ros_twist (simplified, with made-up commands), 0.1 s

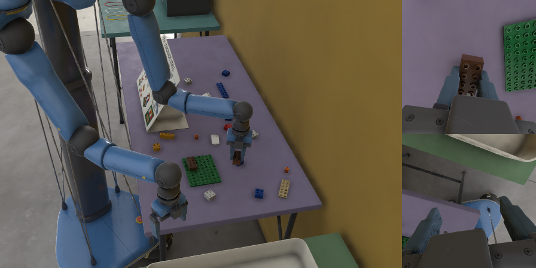R 582 -56 906, 0 0 -100, 0 -100 0, 94. L 454 388 841, 1 0 -100, -76 -65 -1, 31. Base. Camera 1223 -549 1969, -55 53 -65, 66 75 4

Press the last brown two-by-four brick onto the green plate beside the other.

right_twist: {linear: {x: 0.000, y: 0.000, z: 0.000}, angular: {x: 0.00, y: 0.00, z: 0.00}}
right_gripper: {position: 0.094}
left_twist: {linear: {x: -0.090, y: -0.214, z: -0.006}, angular: {x: 0.00, y: -0.01, z: 0.55}}
left_gripper: {position: 0.000}
cmd_vel: {linear: {x: 0.000, y: 0.000}, angular: {z: 0.00}}
